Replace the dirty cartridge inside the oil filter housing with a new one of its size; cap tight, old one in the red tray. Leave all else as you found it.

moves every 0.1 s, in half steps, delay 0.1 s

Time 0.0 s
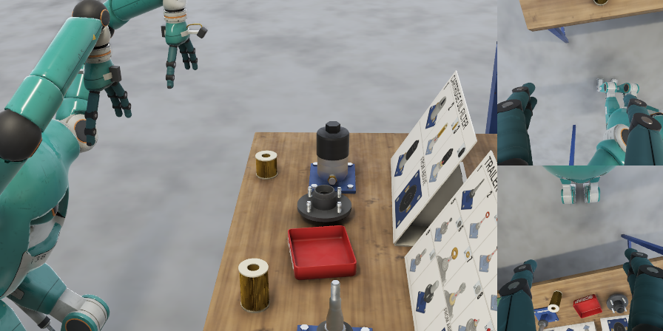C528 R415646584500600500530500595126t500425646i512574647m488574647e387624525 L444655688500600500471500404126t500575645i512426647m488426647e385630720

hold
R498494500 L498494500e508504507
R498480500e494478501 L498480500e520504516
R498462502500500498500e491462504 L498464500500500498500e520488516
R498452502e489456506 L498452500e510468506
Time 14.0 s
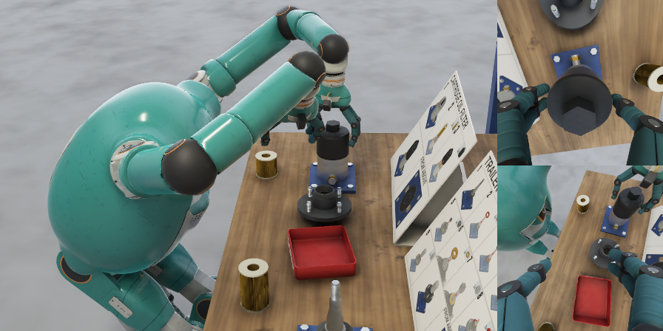C528 R512657580487583554597500523085t500448645i512550647m488550647e467631500 L542687644500600500406500535090t500554645i512447647m488447647e520632716

L500500500500576500500t500494500i500504500m500504500
L500500500500552500500t500493500i500505500m500505500
L500500500500530500500i500505500m500505500e506510499
L500500500500514500500t500498500i500505500m500505500
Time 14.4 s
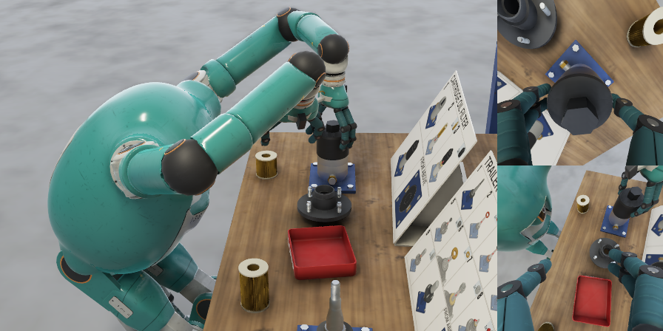C528 R512657580487583554597500523085t500448645i512550647m488550647e467631500 L542687644500600500444500583082t500549645i512450647m488451647e520633716

Lt500504500i500505500m500505500
Lt500502500i500501500m500501500
Lt500490500i500509500m500509500
Lt500476498i500518499m500518499
L500500500500496500500t500468495i500525497m500525497
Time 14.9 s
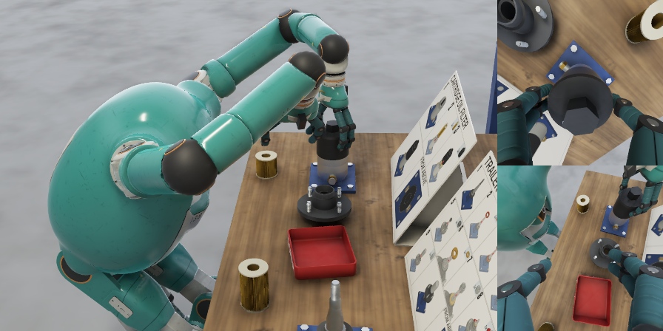C528 R512657580487583554597500523085t500448645i512550647m488550647e467631500 L542687644500600500447500585079t500550645i512454647m488453647e521635716

L500500500500472500500t500470495
L500500500502444500500t500469494i500525496m500526496
L500500502502416500500t500472496i500523497m500524497
L500498502500396500500t500475497i500521498m500522498
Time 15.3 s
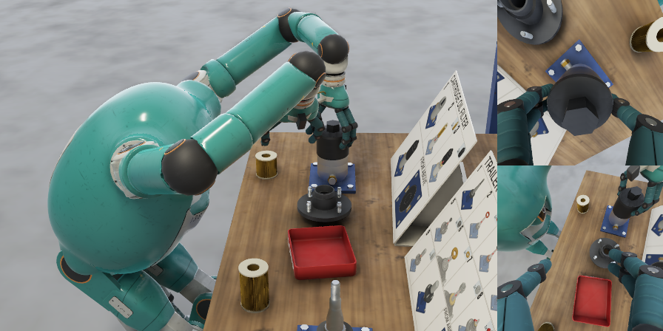C528 R512657580487583554597500523085t500448645i512550647m488550647e467631500 L542687644500600500430500572075t500547645i512455647m488454647e521634716

L498498502500386500500t500477497i500519498m500520498e496494501
L498500502500386500500t500479498i500518498m500519498
L498500502500386500500t500480498i500517498
L497500503500384500500m500518498
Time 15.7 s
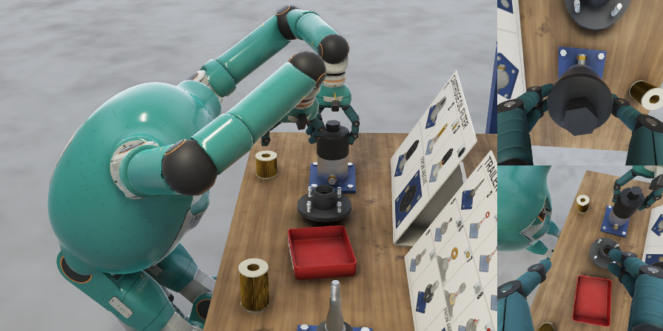C528 R512657580487583554597500523085t500448645i512550647m488550647e467631500 L543687644500600500400500498075t500547645i512455647m488454647e520632715

L497500503500384500500t500481498e496494501
L497500503500386500500
L496500501500386500500
L494500501500386500500
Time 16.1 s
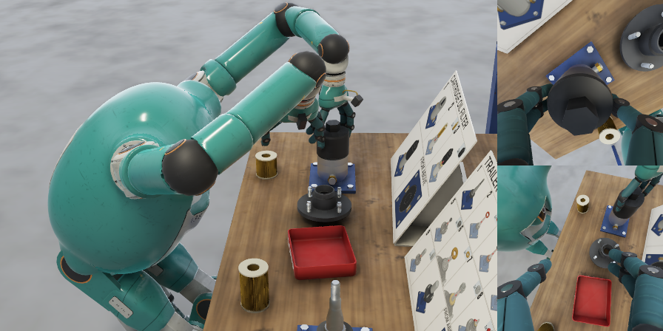C528 R512657580487583554597500523085t500448645i512550647m488550647e467631500 L543687644500600500438500422076t500548645i512455647m488454646e518629715

L494498501500386500500e494490499
L494500499500386502500
L494500499500386500500i500515499m500516499
L494498499500386500500e493488497
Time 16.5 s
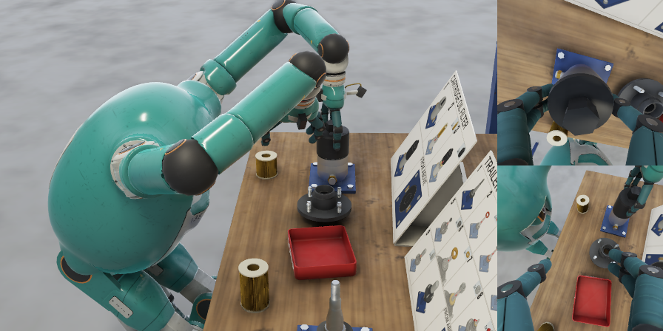C528 R512657580487583554597500523085t500448645i512550647m488550647e467631500 L543687645501600501509500400076t500548645i512456646m488455646e517626715

L495498497498386500500
L495500497498384500500
L495500497500386500500
L497500497500386500500e492488493
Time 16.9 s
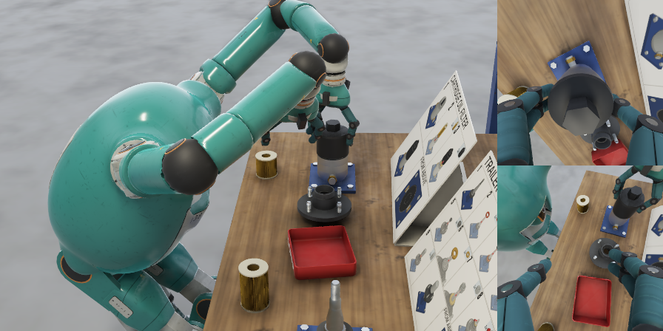C528 R512657580487583554597500523085t500448645i512550647m488550647e467631500 L543687645500600500588500452076t500548645i512456647m488455646e515623714

L497500497500386500500
L497498497500386500500t500481499i500514499m500515499
L499500496500384498500e490484494
L500500498500384498500
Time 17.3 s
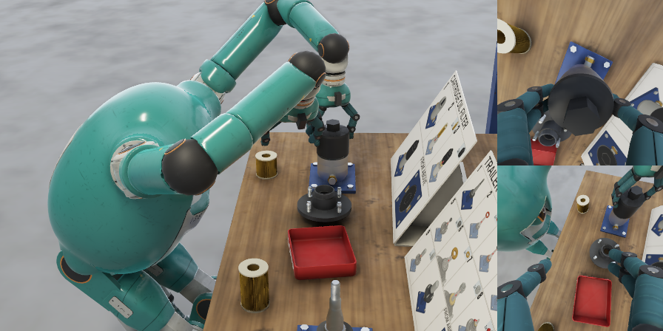C528 R512657580487583554597500523085t500448645i512550647m488550647e467631500 L542687644500600501594500535076t500548645i512456647m488455646e513620712

L500500498500386500500t500481499m500514499
L500500498500390500500t500486499i500510499m500511499e488484492
L500500500500406498500t500495500i500503500m500504500e498500500
L500500500500434498500t500501500i500499500m500499500
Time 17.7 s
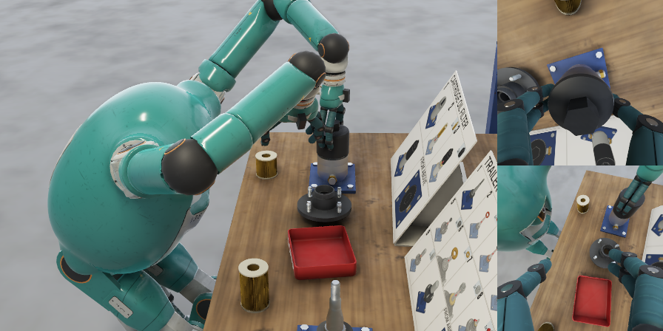C528 R512657580487583554597500523085t500448645i512550647m488550647e467631500 L542687644500600500534500594076t500549645i512456647m488455646e510616711

L500500500500488500500t500502500i500498500m500498500
L500500500500542500500t500503500i500497500m500497500
L500500500500582500500t500504500i500496500m500496500e514518507
L500500500500604500500t500505500i500493500m500494500
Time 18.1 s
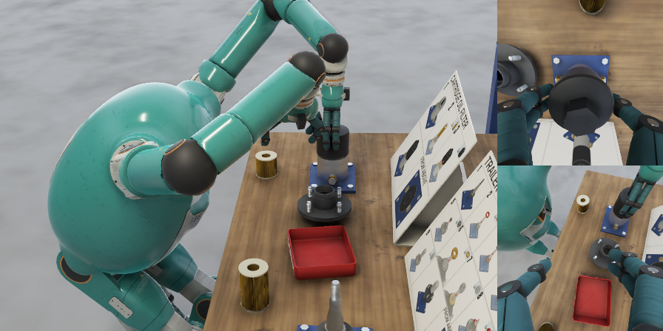C528 R512657580487583554597500523085t500448645i512550647m488550647e467631500 L542687644500600500522500598081t500551645i512454647m488453646e511617711

L500500502500612500500t500503500
L500500500502614500500t500501500e513518505
L500500500500614500500t500499500
L500500500500614502500
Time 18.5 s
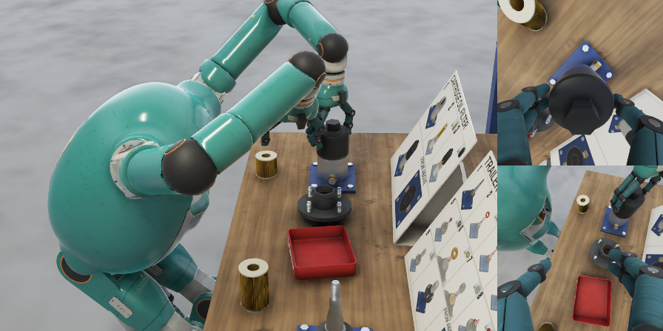C528 R512657580487583554597500523085t500448645i512550647m488550647e467631500 L542687644500600500586499550090t500555645i512447647m488447646e514621713

L500500500500614500500
L500500500500614500500e510516506
L500500500500614500500
L500500500500614500500
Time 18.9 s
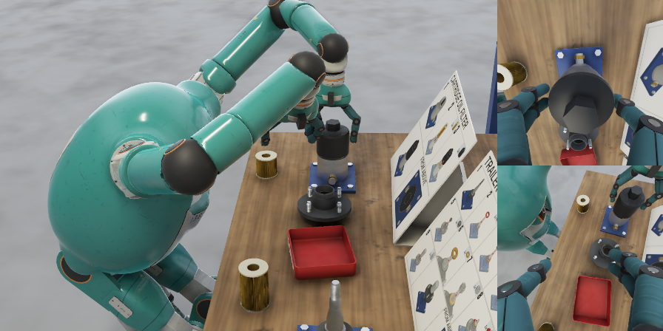C528 R512657580487583554597500523085t500448645i512550647m488550647e467631500 L542687644500600500594500467090t500554645i512447647m488447646e515624714

L500500500500614500500e509514504
L500500500500614500500
L500500500500614500500
L500500500500614500500e507514503
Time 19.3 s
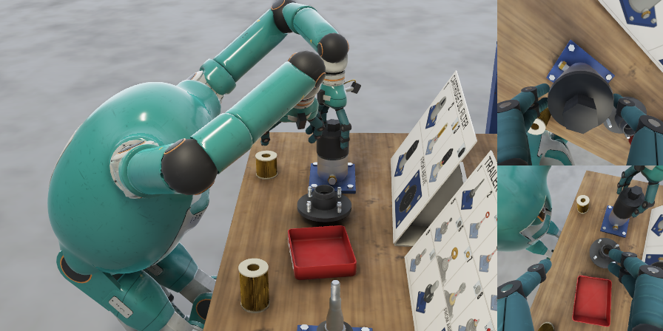C528 R512657580487583554597500523085t500448645i512550647m488550647e467631500 L542687644500600500536500407090t500554645i512447647m488447646e517627715

L500500500500614500500
L500500500500614500500
L500500500500614500500
L500500500500614500500
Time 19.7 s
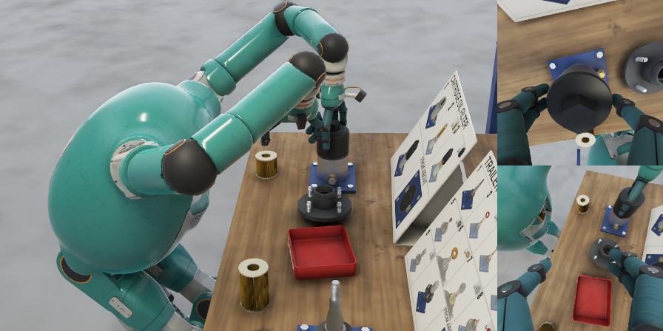C528 R512657580487583554597500523085t500448645i512550647m488550647e467631500 L542686644500600500452500412090t500554645i512447647m488447646e518629715

L500500500500614500500
L500500500500614500500e508512498
L500500500500614500500
L500500500500614500500
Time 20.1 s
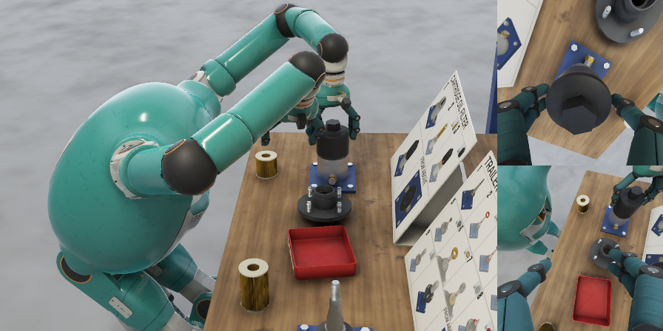C528 R512657580487583554597500523085t500448645i512550647m488550647e467631500 L542687644500600500402500480090t500554645i512447647m488447646e519631715

L500500500502614500500e506512501
L500500500502612500500
L500500500500596500500
L500500500500576502500t500495500i500504500m500505500
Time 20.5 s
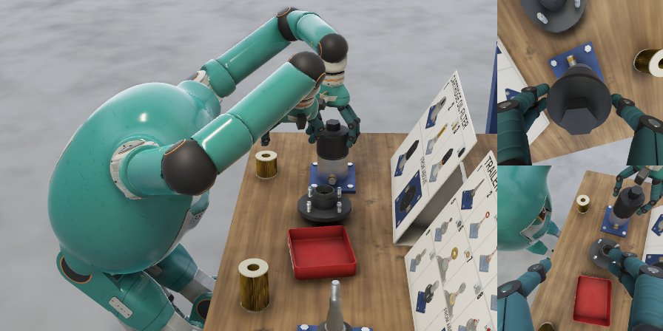C528 R512657580487583554597500523085t500448645i512550647m488550647e467631500 L542687644500600501421500561090t500554645i512447647m488447646e520633716

L500500500500552502500t500494500i500505500
L500500500500532500500t500495500i500505500m500505500e504508501
Li500505500m500505500
L500502500500504500500t500503500i500505500m500505500
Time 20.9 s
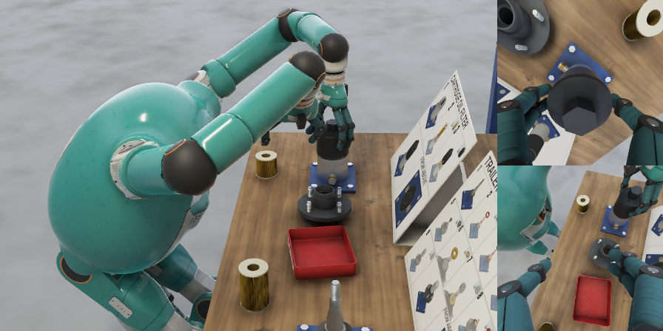C528 R512657580487583554597500523085t500448645i512550647m488550647e467631500 L542686644500600500453500588082t500550645i512451646m488451646e521634716

Lt500502500i500501500m500501500
L500500500t500489500i500509500m500509500
L500500502500494500500t500476498i500518499m500518499
L500500502500472500500t500468495i500525497m500525497
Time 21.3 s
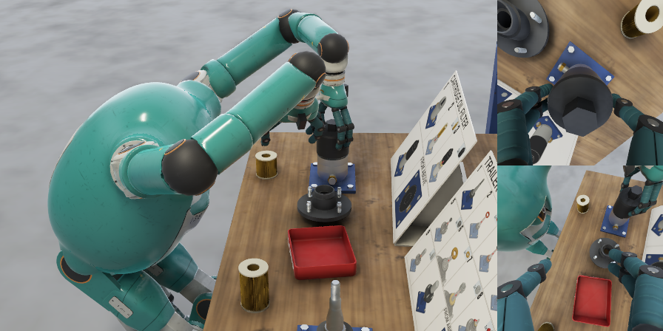C528 R512657580487583554597500523085t500448645i512550647m488550647e467631500 L542687644500600500455500589079t500550645i512454646m488453646e521635716

L500500500500444500500
L500500500500414500500t500470495i500526496m500526496
L500500500500394500500t500472496i500524497m500524497e496494501
L500500502500386500500t500475497i500522498m500522498
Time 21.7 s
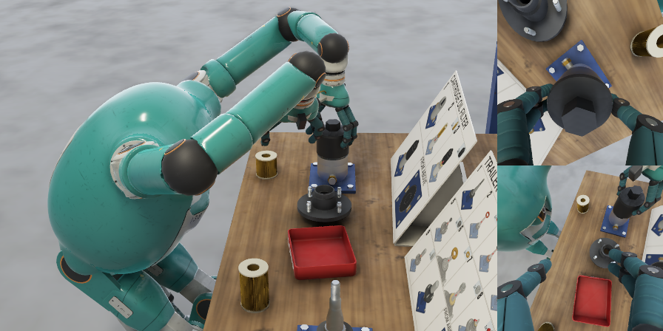C528 R512657580487583554597500523085t500448645i512550647m488550647e467631500 L542687644500600500423500564076t500547645i512455647m488454646e520633716

L500500502500384500500t500477498i500520498m500521498
L498500502500382500500t500479498i500519498m500520498e496492501
L498500502500382500500t500480498m500519498
L498500502500384500500i500518498
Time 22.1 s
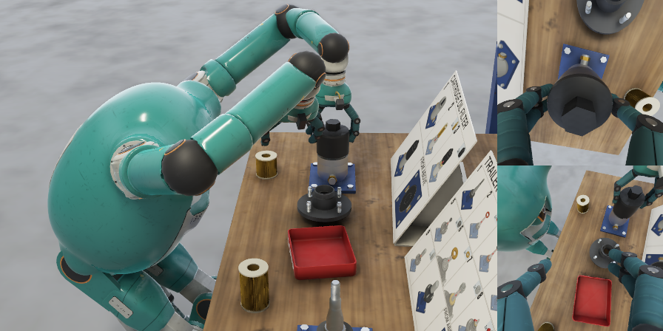C528 R512657580487583554597500523085t500448645i512550647m488550647e467631500 L543686644500600500402500482076t500547645i512454647m488454646e520631715

L497500503500384500500m500518498
L497500503500384500500e494492501
L497500503500384500500t500480498
L497500503500384500500
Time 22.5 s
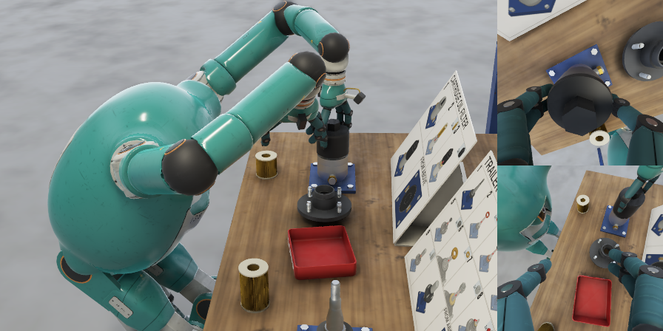C528 R512657580487583554597500523085t500448645i512550647m488550647e467631500 L543686644500600500442500419076t500548645i512455647m488454646e518629715

L496500501500384500500i500517499m500517499e494490499
L496500501500384500500
L496500501500384500500t500481499i500516499m500516499
L496500499500384500500e493488497
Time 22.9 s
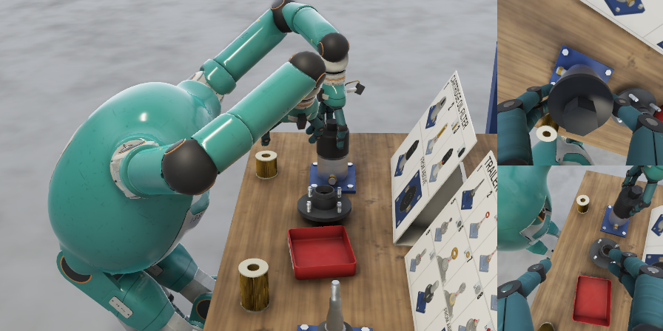C528 R512657580487583554597500523085t500448645i512550647m488550647e467631500 L543686645500600500536500407076t500548645i512455646m488455646e517626715

L496500499498384500500i500515499m500515499
L496500499498384500500t500481499i500514499
L498500498500384500500m500514499e490486494
L498500498500384500500
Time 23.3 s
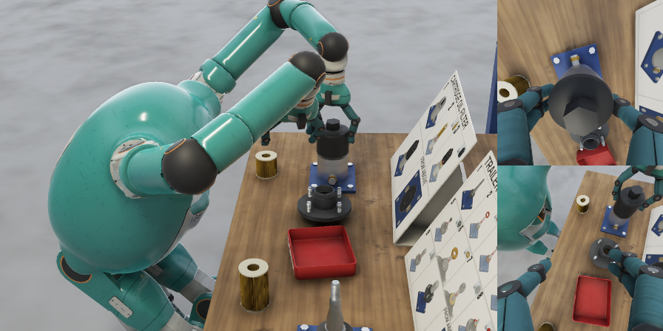C528 R512657580487583554597500523085t500448645i512550647m488550647e467631500 L543686645500600500591500459076t500549645i512456646m488455646e515623714

L498500498500384500500
L498500498500384500500e490486494
L500500498500382500500
L500500498500382500500
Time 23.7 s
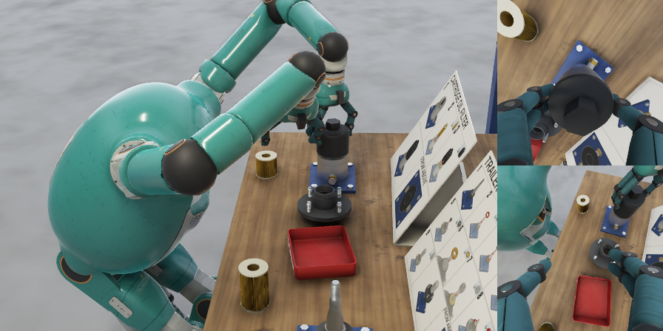C528 R512657580487583554597500523085t500448645i512550647m488550647e467631500 L542686644500600501585500553076t500549645i512456647m488455646e512620713

R500500500 L500500500500388500500t500486500i500510500m500510500e488482492
L500500500500406500500t500495500i500504500m500504500
L500500500500432500500t500501500i500499500m500499500
L498500500500486500500t500502500i500498500m500498500
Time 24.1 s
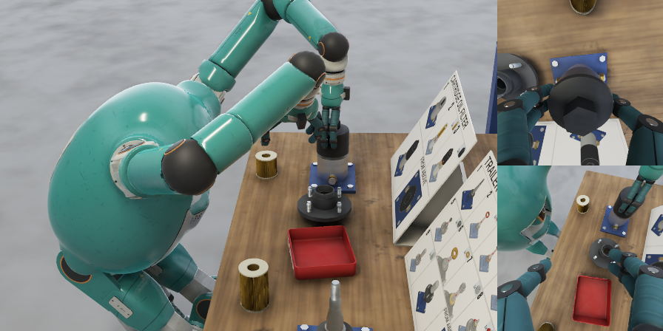C528 R512657580487583554597500523085t500448645i512550647m488550647e467631500 L542686644500600500519500598077t500549645i512455647m488455646e510616710

L498500500500542500500t500503500i500497500m500497500
L500500502500582500500t500504500i500496500m500496500e513518512
L500500502500604500500t500505500i500494500m500493500
L502500500500612500500t500502500m500495500
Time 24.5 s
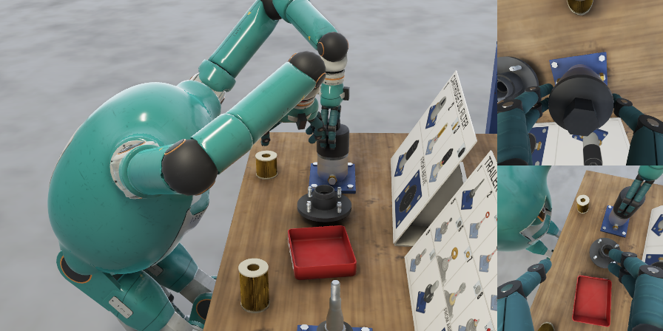C528 R512657580487583554597500523085t500448645i512550647m488550647e467631500 L542686644500600500530500595082t500552645i512453647m488452646e511617711

L502500500500614500500e512520510
L500500500500616500500
L500500500500614500500
L500500500500614500500
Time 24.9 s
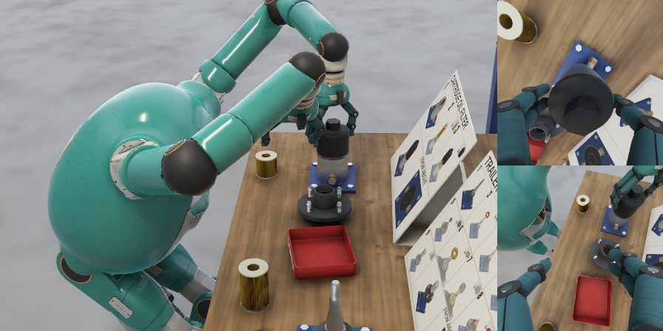C528 R512657580487583554597500523085t500448645i512550647m488550647e467631500 L542686644500600500591500541090t500555645i512448647m488447647e513621713

L500500500500614500500e512518508
L500500500500614500500
L500500500500614500500
L500500500500614500500
